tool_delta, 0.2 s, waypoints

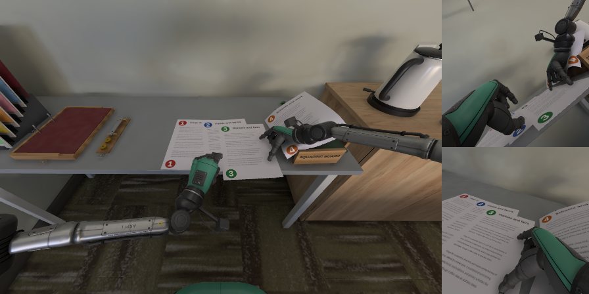R 179 471 447, -48 87 -6, -10 1 99, 72, tips 15 -12 123, 15 106 124, 6 44 75, -10 40 67, -21 39 60. L -6 435 338, 31 56 77, -19 83 -53, 18, tips 15 -23 124, 15 -68 125, 7 -44 74, -10 -40 66, -22 -39 60. Base. Head 0 36. Camera 483, 0 73 69, 100 0 0

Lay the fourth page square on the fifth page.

R497498501500501501501t500500501i499500499m500500500r500500500l500500499 L535527477517503501498t500497499i500500500m500500500r500500500l500500500
